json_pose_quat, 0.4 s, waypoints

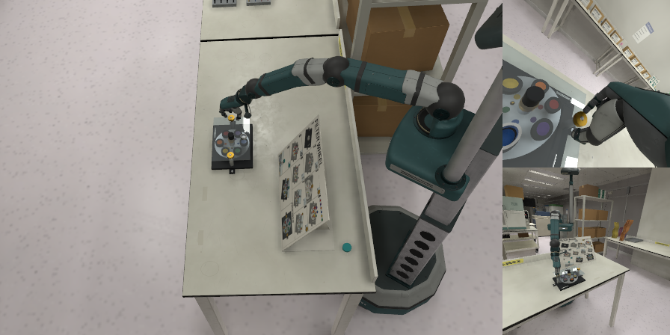R 792 164 984, 1 -6 -100, 96 28 0, 22, tips 15 21 124, 15 73 125, 6 43 74. Base. Camera -25 1074 2565, 33 -40 -85, -83 -56 -6
{"arm": {"position": [0.792, 0.164, 0.984], "rotation": [0.023, 0.600, 0.800, -0.019], "gripper": 0.022, "thumb": [0.015, 0.021, 0.124], "index": [0.015, 0.073, 0.125], "middle": [0.006, 0.043, 0.074]}, "base": [0.000, 0.000, 0.000]}

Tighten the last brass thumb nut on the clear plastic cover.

{"arm": {"position": [0.792, 0.166, 0.984], "rotation": [0.035, 0.585, 0.810, -0.025], "index": [0.015, 0.072, 0.125]}}
